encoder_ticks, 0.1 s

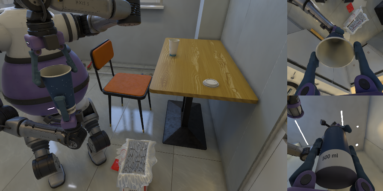R joints 30 -4 -54 61 21 96 -158, 440 10 956, 0 0 100, 94 -34 0, 70. L joints 106 13 -82 90 104 -101 95, 441 10 1028, 2 0 -100, -26 97 -1, 100. Torso joints 142. Camera 983 -32 1261, -69 47 -55, 56 83 0
2388,2000,1439,2747,2291,3144,249,70,3251,2197,1113,3077,3236,903,3124,100,142

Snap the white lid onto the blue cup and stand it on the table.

2388,2001,1439,2747,2291,3144,249,70,3261,2194,1121,3068,3244,893,3121,100,142
